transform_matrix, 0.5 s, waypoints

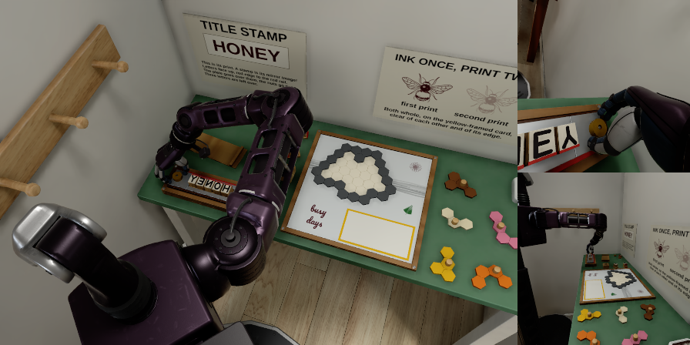R 473 -145 39, 0 0 -100, 13 99 0, 34, tips 13 16 104, 20 62 105, 5 62 105, -8 34 55, -18 33 50. Base. Camera -216 -122 980, 51 -19 -84, -49 -87 -10
matrix: -0.992 0.126 0.000 0.473 0.126 0.992 -0.001 -0.145 0.000 -0.001 -1.000 0.039; gripper: 0.034; thumb: 0.013 0.016 0.104; index: 0.020 0.062 0.105; middle: 0.005 0.062 0.105; ring: -0.008 0.034 0.055; little: -0.018 0.033 0.050
base: 0.000 0.000 0.000

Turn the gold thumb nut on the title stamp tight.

matrix: -0.979 0.202 0.001 0.473 0.202 0.979 -0.003 -0.147 -0.001 -0.003 -1.000 0.039; gripper: 0.021; thumb: 0.013 0.022 0.104; index: 0.020 0.054 0.105; middle: 0.005 0.055 0.105; little: -0.017 0.033 0.050
